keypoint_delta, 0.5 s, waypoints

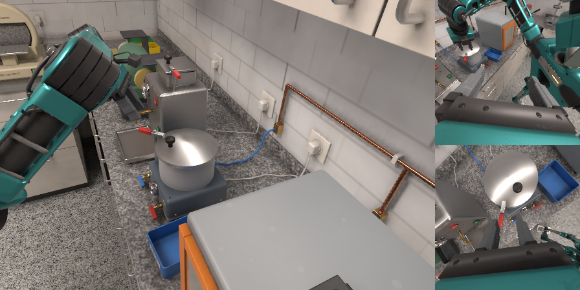R -200 411 686, 43 90 7, 1 8 -100, 37. L -590 272 652, 74 45 -51, -61 12 -78, 94. Camera 706, 3 60 80, 100 -6 0

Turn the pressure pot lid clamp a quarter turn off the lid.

R503538555495511449466504470 L500500500
